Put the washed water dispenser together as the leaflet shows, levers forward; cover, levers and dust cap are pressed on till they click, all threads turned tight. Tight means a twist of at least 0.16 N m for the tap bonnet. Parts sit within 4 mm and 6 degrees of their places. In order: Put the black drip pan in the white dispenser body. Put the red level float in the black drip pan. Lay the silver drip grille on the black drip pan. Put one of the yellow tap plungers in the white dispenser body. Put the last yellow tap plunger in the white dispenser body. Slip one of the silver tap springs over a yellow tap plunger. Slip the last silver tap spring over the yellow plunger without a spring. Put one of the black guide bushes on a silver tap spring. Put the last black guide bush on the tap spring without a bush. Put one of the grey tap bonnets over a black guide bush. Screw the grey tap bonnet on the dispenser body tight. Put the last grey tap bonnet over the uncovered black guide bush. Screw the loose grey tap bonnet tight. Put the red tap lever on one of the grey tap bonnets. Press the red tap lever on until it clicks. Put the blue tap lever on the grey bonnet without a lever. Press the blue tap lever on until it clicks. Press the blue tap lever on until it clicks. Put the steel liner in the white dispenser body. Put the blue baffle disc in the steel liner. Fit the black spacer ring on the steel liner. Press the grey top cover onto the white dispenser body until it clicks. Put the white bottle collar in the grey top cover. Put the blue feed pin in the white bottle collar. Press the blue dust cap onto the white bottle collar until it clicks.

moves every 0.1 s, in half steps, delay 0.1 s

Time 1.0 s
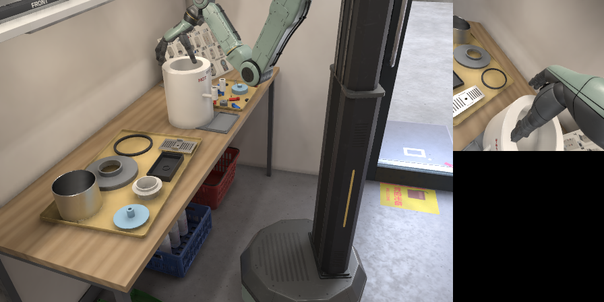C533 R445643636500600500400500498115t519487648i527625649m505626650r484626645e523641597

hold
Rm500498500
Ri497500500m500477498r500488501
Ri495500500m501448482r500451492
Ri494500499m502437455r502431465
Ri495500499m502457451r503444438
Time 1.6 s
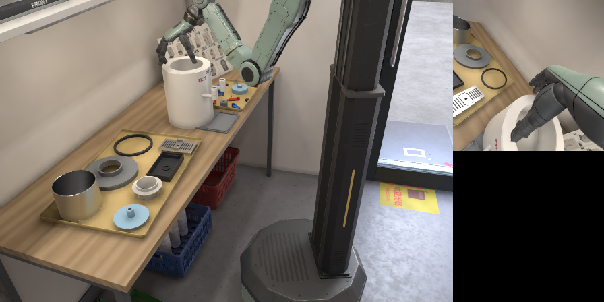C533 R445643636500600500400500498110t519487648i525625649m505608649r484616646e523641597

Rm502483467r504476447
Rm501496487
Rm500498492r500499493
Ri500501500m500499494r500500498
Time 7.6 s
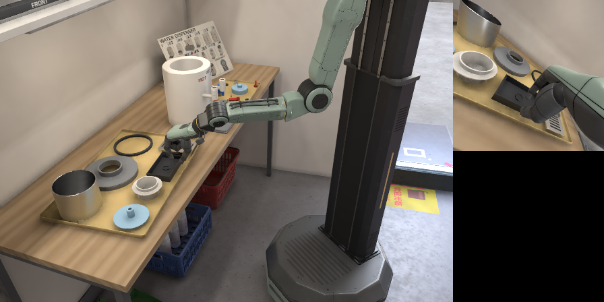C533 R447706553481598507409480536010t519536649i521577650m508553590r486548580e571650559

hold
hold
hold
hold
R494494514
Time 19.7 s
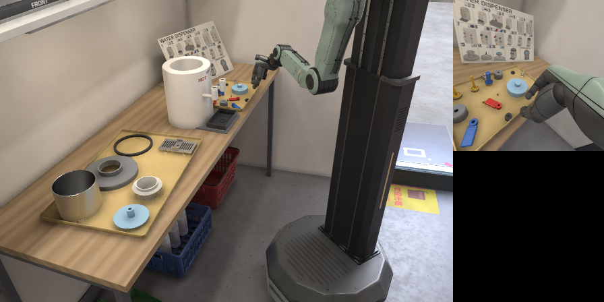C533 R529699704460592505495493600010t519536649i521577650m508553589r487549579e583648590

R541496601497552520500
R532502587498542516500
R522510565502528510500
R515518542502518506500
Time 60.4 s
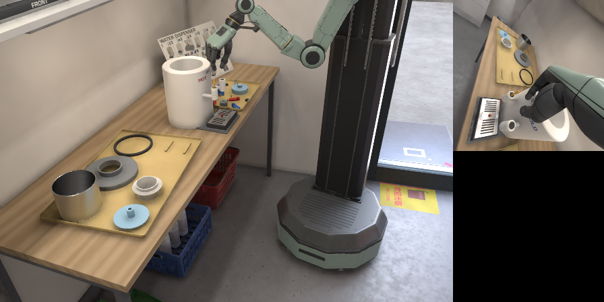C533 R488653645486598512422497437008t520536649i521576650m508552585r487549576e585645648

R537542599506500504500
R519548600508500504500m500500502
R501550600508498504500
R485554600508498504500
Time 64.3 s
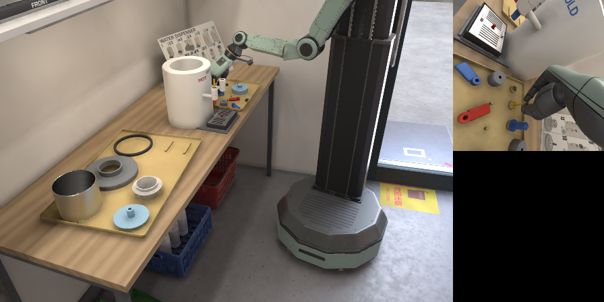C533 R479703701477594526424499435000t519543649i522568651m508552589r487549579e585643664

Rt500503500
Rt501503499i501495498m500500499
Rt501507497i501492496m500500497r500500497
Rt501510496i501491496m500500496
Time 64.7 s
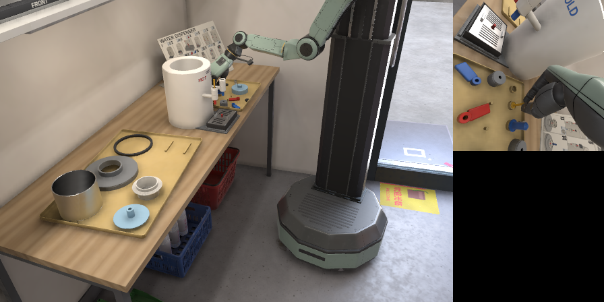C533 R479703701476594526424499435000t519544649i522565651m508552589r487549579e585643664

R500492500t501510497m500500496r500500496
R502478500m500500496r500500497
R502468500m500500496r500500497
R500466500m500500496r500500497
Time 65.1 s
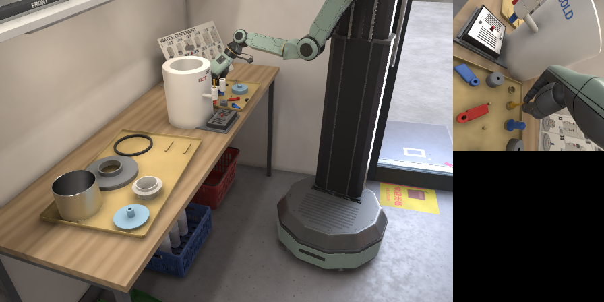C533 R480700701476594526424499435000t519545648i522565650m508552583r487549574e586643664

R502458492
R505444478i502490497m500500496r500501497
R515432462
R525422447498502498500m500501497r500501497
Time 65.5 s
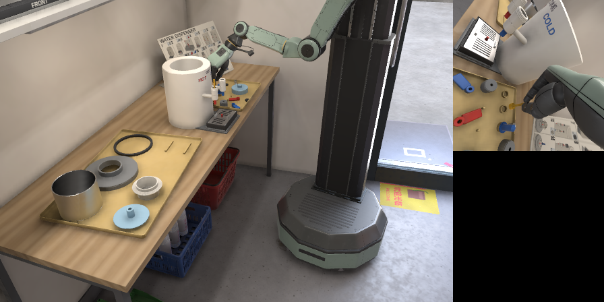C533 R480691699476594526424498435000t519546648i522565650m508552579r487549571e587643663

R534416443
R540414443500502498500i501491497m500501498r500501498
R542412443
R540414441498502500500
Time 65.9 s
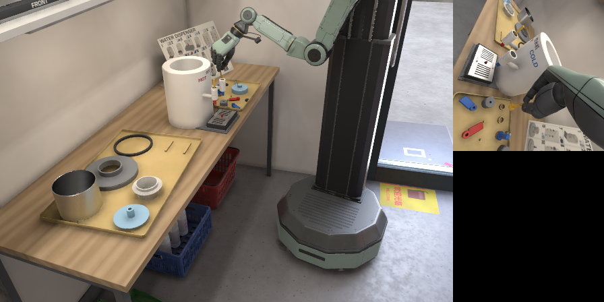C533 R488670685477594526423499437000t519545648i522565650m508554576r487551568e592646657

R532422431
R516434418
R500450410
R488466412
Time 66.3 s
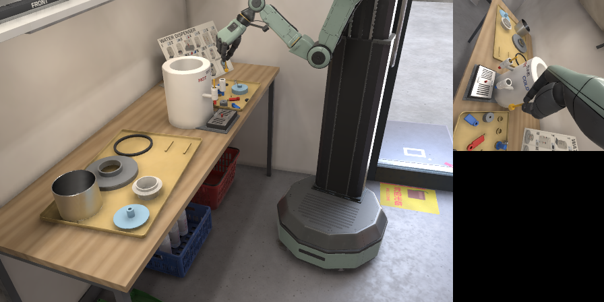C533 R494653669477594526422498437000t519545648i522565650m508554575r487551568e594647653

R484480424
R486492444
R491504466
R496518486
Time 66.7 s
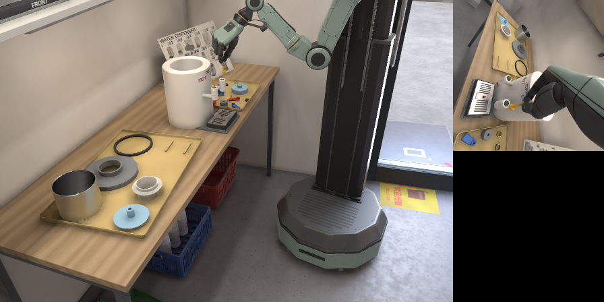C533 R491650654477594526422498437000t519545648i522565650m508554575r487551568e591647648

R498522498
R500510502500500500500
hold
R500500500
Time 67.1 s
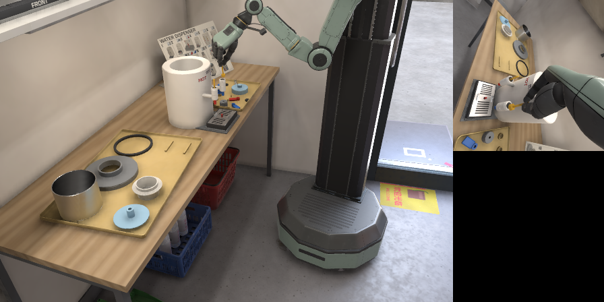C533 R490653653478594526422498437000t519545648i522565650m508554575r487551568e593647647

Rt503509498r500501500
hold
hold
hold
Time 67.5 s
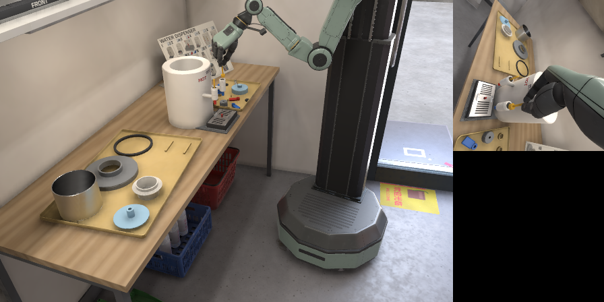C533 R490653653477594526422498437000t520545649i522565650m508554575r487552567e593647647

R500502500496500502500
R500506500490500504500
R500508500490500504500
R502510500494500502500
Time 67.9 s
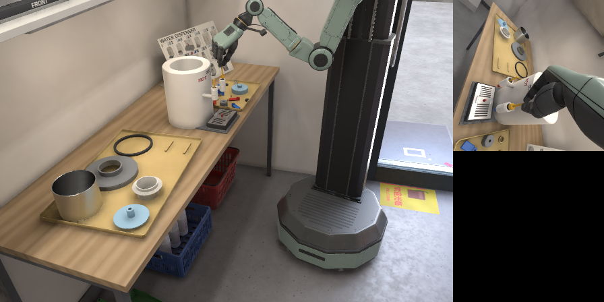C533 R490654653476595521422494438000t520546649i522565651m508554575r487552568e594648648

R500510500
R500510500
R500510498
R500512500
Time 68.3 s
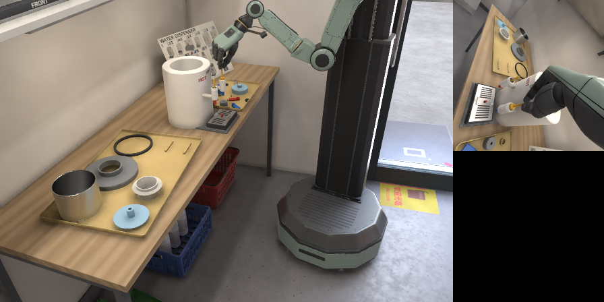C533 R490656653475595520422493438000t520546649i522565651m508554575r487552568e596648648

R500510500
R502510500
R502510500
R500510500
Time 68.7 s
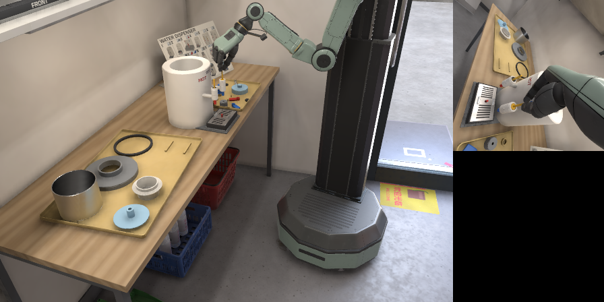C533 R490659653475595520422493438000t520546649i522565651m508554575r487552568e597649647

R500510500
R500510500
R500510500
R500510500
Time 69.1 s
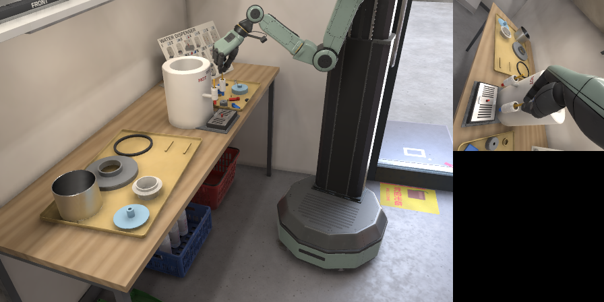C533 R490661653475595520422493438000t520546649i522565651m508554575r487552568e598649647

R500510498
R500510498
R500508500
hold
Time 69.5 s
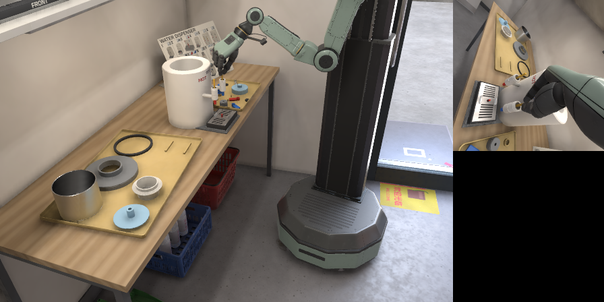C533 R490663653475595520422492438000t520546649i522565650m508554575r487552568e599649647

hold
Rt501507498i501493498
R500502500t500502499i500498499
Rt500499500i500500499
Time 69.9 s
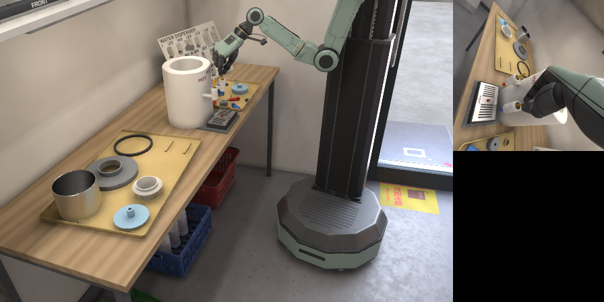C533 R490663653475595520422492438000t519546649i522565651m508554575r487552568e599649647

R500500500i500501500
R500486500t501499500
R500470500i500501500
R500462500t501497500i500502500
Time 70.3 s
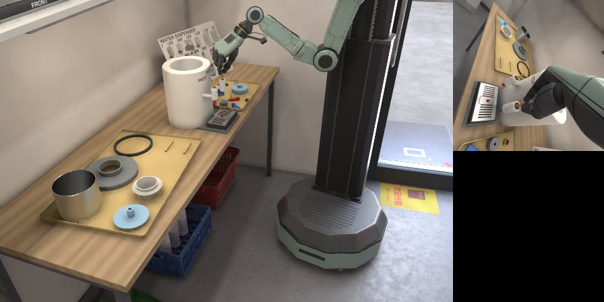C533 R490661653475595520422493438000t519544649i522567651m508554575r487552568e599649647

R500458502500502500500t500494500i499507500m500499503r500499503
R502446510500504500500t500491500i499509500m500499505r500499506
R505436522502508502500t500492500i499509500m500499509r500499506
R507446546502510502500t500496500m500501506r500499506
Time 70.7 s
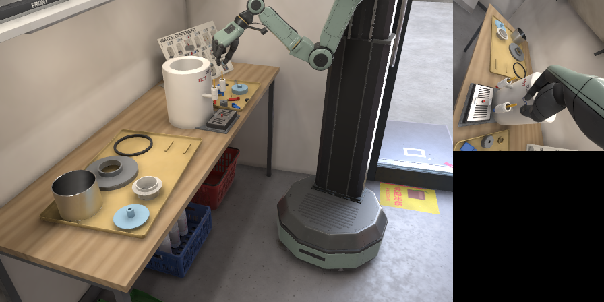C533 R491650654475595521421492439008t520536649i521575650m508553580r487551572e594648648

R510466568502512500500m500500503r500498505
R512490588504514502500m500500503r500498505
R515512602504518502500
R517528608506520502500m500500503
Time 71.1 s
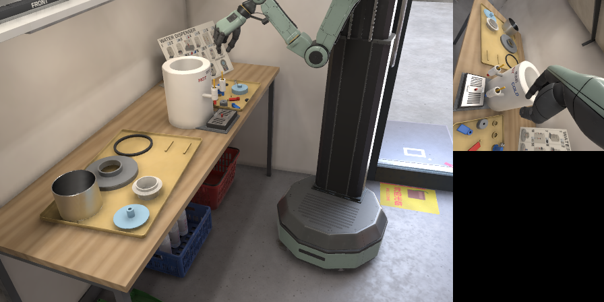C533 R493645671475594525415492447013t520534649i521579651m508553586r487548579e591647652

R517538606506520502500m500500503
R517544604508522502500
R515548602508524504500
R515552600508524504500
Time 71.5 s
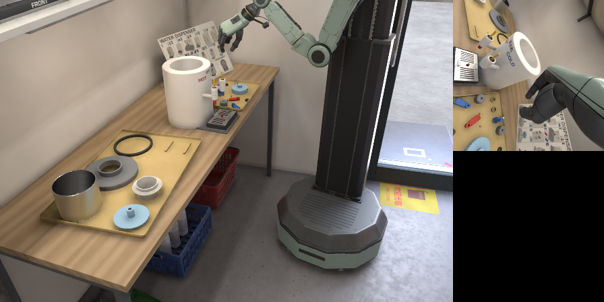C533 R497653695479592532408492462013t520534649i521579651m508552589r487548580e596648656

R515554600508524502500
R515556598508524502500
R515560596508524502500
R512564592508522502500
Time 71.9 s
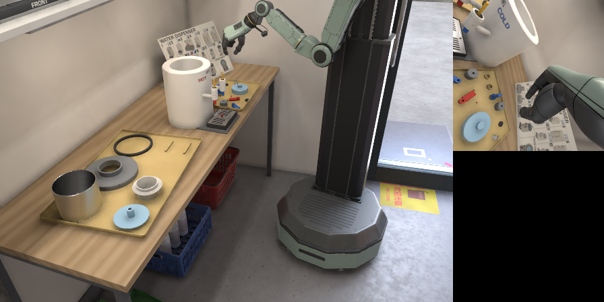C533 R501665718484590540403492479013t520534649i521579651m508552589r487548580e600648657

R512568590510520502500
R512576584510520502500
R510584576508520500500
R508588560506516500500
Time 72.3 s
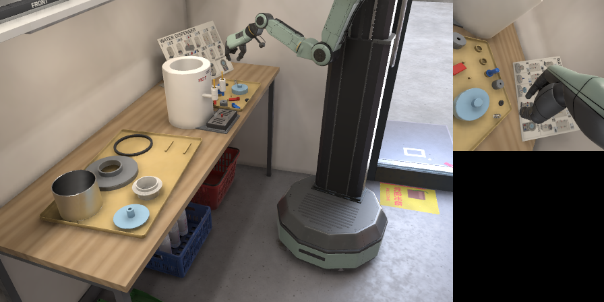C533 R504681737491588546400493494013t520534649i521579651m508552589r487548580e601648660

R505590544506514502500
R505580524506510502500
R502564508504506500500
R500548500502504500500
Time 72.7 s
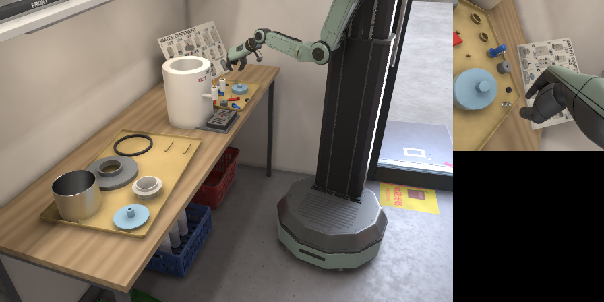C533 R505699746495587549400493503013t520534649i521579651m508552589r487548580e600647662

R498534498
R498518498
hold
hold
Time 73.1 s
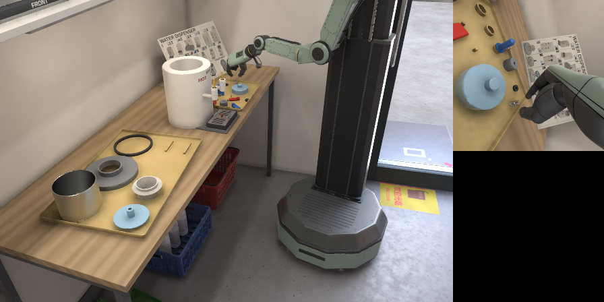C533 R505705746496587550400493505013t520534649i521579651m508552589r487548580e600647662

hold
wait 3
R500512500502500500500
R500524500
R498526500
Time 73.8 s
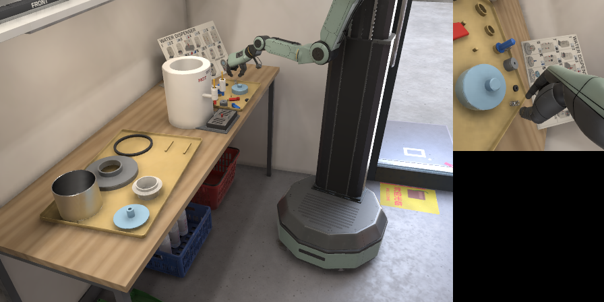C533 R505706746496586550400492505013t520534649i521579651m508552589r487548580e600647662

R498522500
R500518500
R500514500
hold
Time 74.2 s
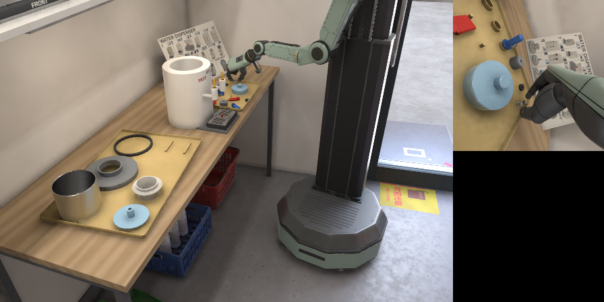C533 R505712746496586551400492504013t520534649i521579651m508552589r487548580e599647662

hold
R500500500
hold
hold
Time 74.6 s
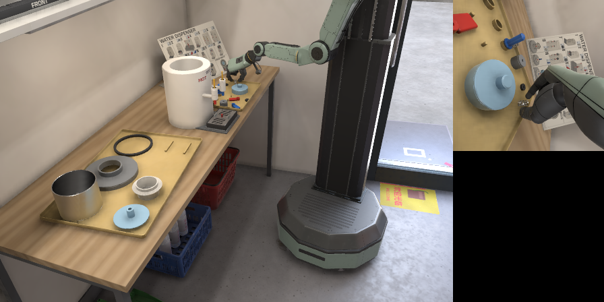C533 R505713746496586551400492504013t520534649i521579651m508552589r487548580e599647662

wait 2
Rt500504500i500495500
R500498500t500506500i501493500
Ri501493500
Rt500505500i501493500
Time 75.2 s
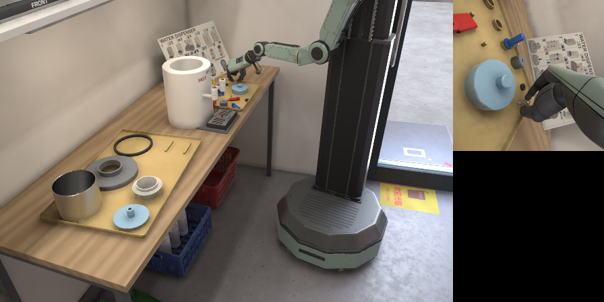C533 R505713746496586551400492504006t520538649i521573651m508552589r487548580e599647662

Rt499505500i500493500
Rt500501499i500497499
Rt501505498i501494497m500500499r500500499
Rt502509497i502492496m500500496r500500496
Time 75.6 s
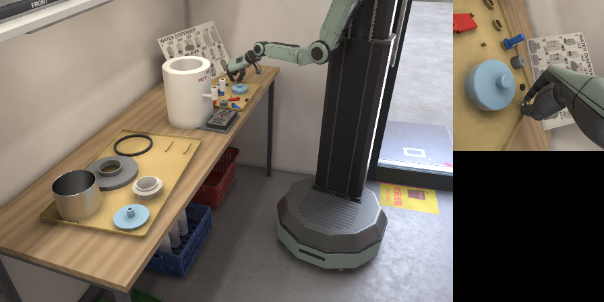C533 R505712746496586551400492504002t519540649i521570651m508553589r487548580e599647662

R500492498i501492498
R500476498t501508498i501493498m500500496r500500496
R500462498m500500496r500500497
R500452498m500500496r500500497
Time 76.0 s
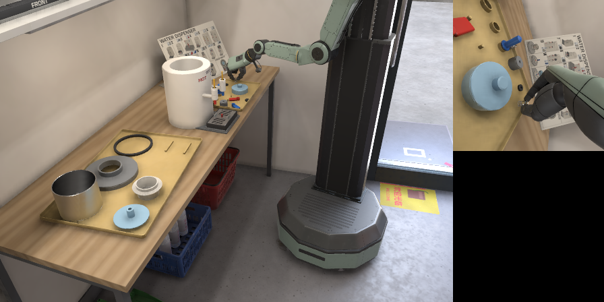C533 R505709746496586551400492504001t519540649i522569650m508553584r487548575e600647662

R498436488m500500496r500501497
R495416472
R491408452m500500496r500501497
R486408434
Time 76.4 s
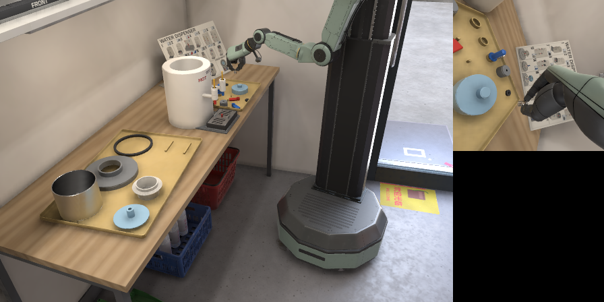C533 R504696743495586551400492504001t519540649i522569650m508553580r487549571e601648660

R484416420m500501497r500501497
R482424412
R481430406
R481436402t502508498r500501499
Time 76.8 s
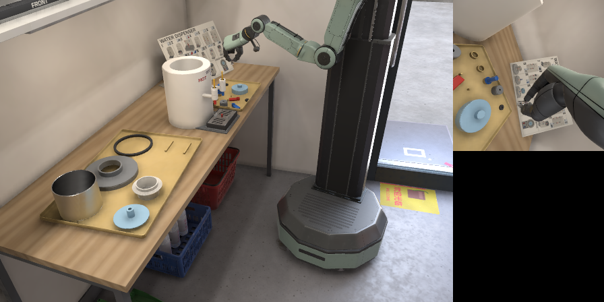C533 R500674724495586551400492504002t519540649i522569650m508554576r487550568e603649654

R479438401498502498500
R479440399
R479444399
R479446397500500500500
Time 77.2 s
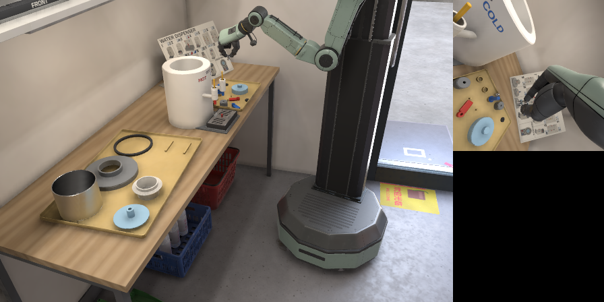C533 R497662704496586551400492505002t520540649i522569650m508554576r487551567e602649649

R479448395
R479450393
R477452391
R477454391498502500500
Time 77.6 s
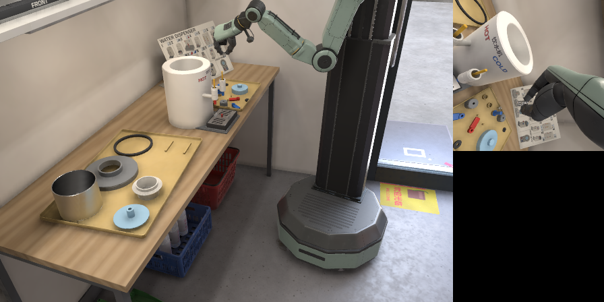C533 R492649678496586551400492505002t520540649i522569650m508554576r487551567e596648645

R477456391
R477462389
R477470389
R479480391
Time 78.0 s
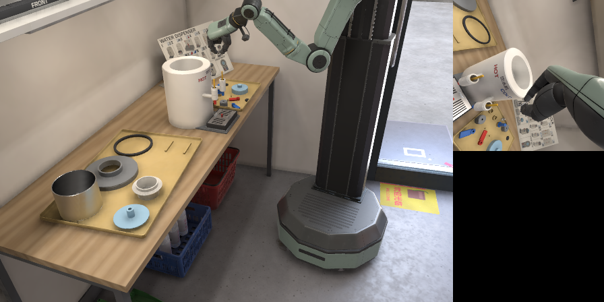C533 R486640654496586551401492507002t520540649i522569650m508554576r487551567e586645638

R481500402
R484522420
R491542446
R495552470
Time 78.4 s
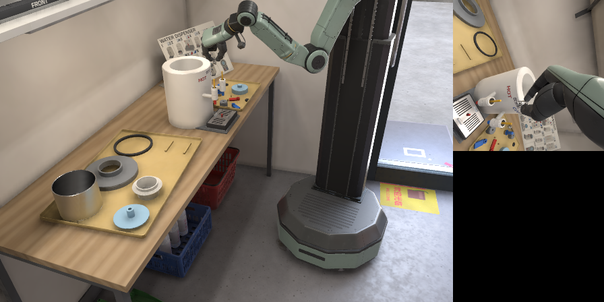C533 R482642634497586551401492507002t520540649i522569650m508554576r487551567e581643629

R498552488
R500542498498500500500
R500526500
R500510500
